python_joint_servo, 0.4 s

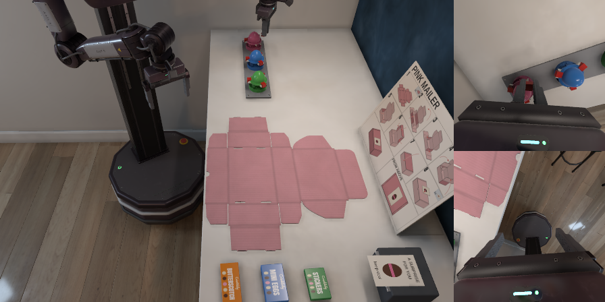R joints 3 -2 -36 109 -1 -113 37, 375 1 985, 0 0 -100, 0 -100 0, 110. L joints 65 122 -120 107 -37 0 -73, 94 564 909, 0 0 -100, 58 -81 0, 15. Torso joints 871. Base. Camera 1199 -263 1698, -57 33 -75, 50 86 -1
right.servo_j([0.045, -0.042, -0.626, 1.910, -0.018, -1.971, 0.644])
right.gripper.move(0.110)
left.servo_j([1.141, 2.124, -2.102, 1.860, -0.649, -0.007, -1.283])
left.gripper.move(0.015)
torso.move(0.871)
base.move(0.000, 0.000, 0.000)

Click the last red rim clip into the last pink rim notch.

right.servo_j([0.048, -0.045, -0.626, 1.915, -0.018, -1.980, 0.644])
left.servo_j([1.025, 1.973, -2.149, 1.839, -0.472, -0.030, -1.743])
left.gripper.move(0.000)
torso.move(0.867)
